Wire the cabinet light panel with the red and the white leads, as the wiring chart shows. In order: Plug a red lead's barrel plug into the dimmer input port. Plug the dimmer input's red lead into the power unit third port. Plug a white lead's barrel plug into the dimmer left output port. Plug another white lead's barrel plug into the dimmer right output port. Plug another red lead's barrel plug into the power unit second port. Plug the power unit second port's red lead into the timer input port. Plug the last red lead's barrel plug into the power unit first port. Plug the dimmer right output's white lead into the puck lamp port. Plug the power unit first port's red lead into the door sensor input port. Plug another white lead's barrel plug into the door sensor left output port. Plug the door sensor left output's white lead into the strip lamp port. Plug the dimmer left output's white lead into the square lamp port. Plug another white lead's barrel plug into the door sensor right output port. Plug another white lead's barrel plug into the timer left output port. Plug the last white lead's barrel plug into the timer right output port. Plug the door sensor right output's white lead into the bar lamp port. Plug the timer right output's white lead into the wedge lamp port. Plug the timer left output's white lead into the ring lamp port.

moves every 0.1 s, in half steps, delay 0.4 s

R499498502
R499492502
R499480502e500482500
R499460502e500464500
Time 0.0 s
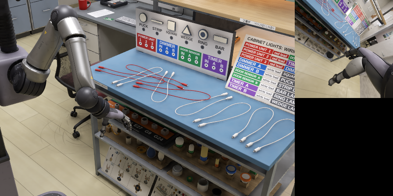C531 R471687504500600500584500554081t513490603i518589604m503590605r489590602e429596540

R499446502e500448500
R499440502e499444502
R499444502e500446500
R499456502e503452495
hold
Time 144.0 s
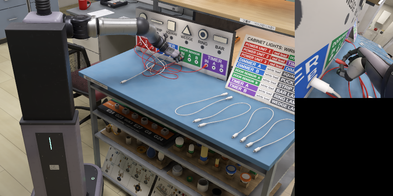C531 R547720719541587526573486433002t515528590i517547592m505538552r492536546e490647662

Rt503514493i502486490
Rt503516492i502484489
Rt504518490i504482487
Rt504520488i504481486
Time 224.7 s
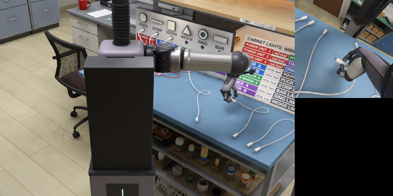C531 R599715604534594489420522444001t515529589i516547591m506538553r491536548e584644558

R473498615487422498500
R474500614483424497500e462514609
R476500612482424492500
R476502609478426488500
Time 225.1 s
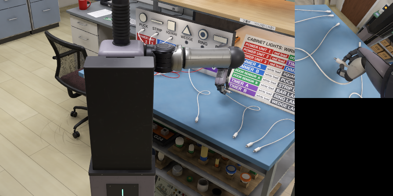C531 R595714623534594506452523415001t515529589i516547591m506538553r491536548e584645573

R475502608478426482500
R475504602478428479500
R476506601481428477500
R478506597483428475500
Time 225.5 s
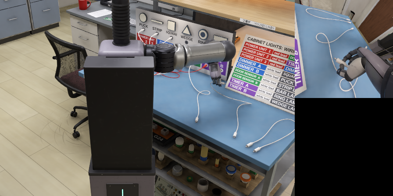C531 R591715642531594512493515401001t515529589i516547591m506538553r491536548e578646591

R481508594485428475500
R484508583490432477500
R487508572494438481500
R492508559498452489500
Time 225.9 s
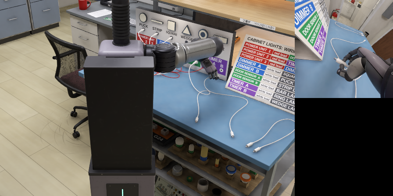C531 R588715660535593514534501406001t515529589i516547591m506538553r491536548e568648607

R495508551499466493500
R497508538500480497500
R500506527
R502504514
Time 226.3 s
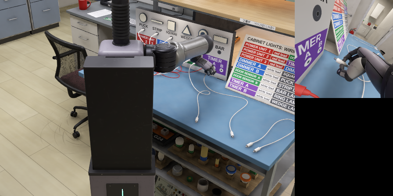C531 R585717674539589522567488426001t514529589i516547591m506538553r491536548e560650615

hold
hold
R499498499
hold
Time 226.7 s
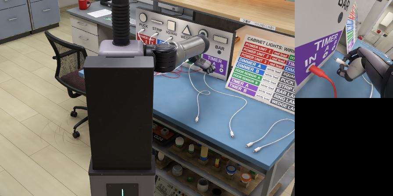C531 R585719682538588527577486437001t514529589i516547591m506538553r491536548e557651618

hold
R507498510
R513500520499502501500
R515500525
R511500520
R508498514501500499500
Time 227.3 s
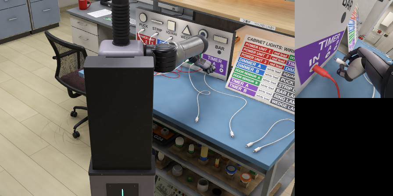C531 R585719683538588527577486438001t514529589i516547591m506538553r491536548e556651619

R508496509504500496500
R505496506506498495500
R504496504506498495500
R503496506504498496500
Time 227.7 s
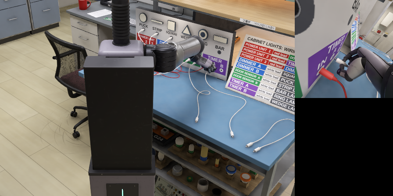C531 R587720686538589526576486437001t514529589i516547591m506538553r491536548e551654621

hold
Rt505518490i505481485r500501499
R500498503501500499500
hold
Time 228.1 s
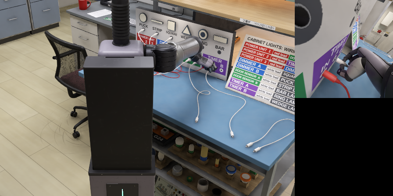C531 R589719687539587528576486437001t514529589i516547591m506538553r491536548e550654622

R500498503
hold
R501498504501498499500
R501498507506496495500
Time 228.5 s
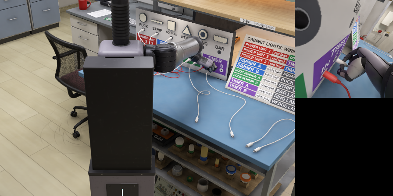C531 R589719688540587529576486437001t514529589i515547591m506538553r491536547e550654622

R503498509510496493500
R504498513513496491500
R506496516
R508496517506498495500
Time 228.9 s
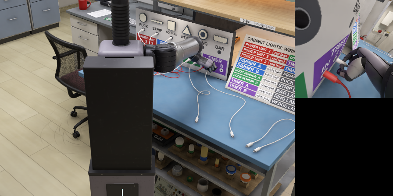C531 R589719688541587530576486437001t515529589i515547591m506538553r491537547e550654622

R508496520
R509498522
R508496520t503519489
R508496520
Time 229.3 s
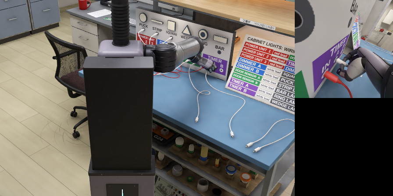C531 R589719689543583535577486438001t515529589i515547591m506538553r491537547e551655621

hold
R502498511
R497498506
R496498501
